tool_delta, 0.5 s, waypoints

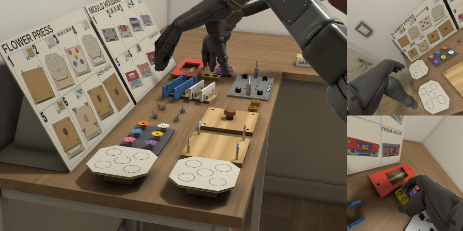R 131 488 1682, 0 100 0, -19 0 98, 39, tips 15 20 125, 23 74 125, 6 74 125, -10 40 66, -21 39 60. L 46 282 969, 0 100 0, 97 0 -23, 96, tips 15 12 123, 21 -106 124, 4 -106 125, -13 -107 122, -28 -104 102. Base. Camera 1340, 1 37 93, 100 -3 0

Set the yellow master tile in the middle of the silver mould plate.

R503525505500499559501t500499500i500501500m500501500r500500500l500500500 L500500500500500500500
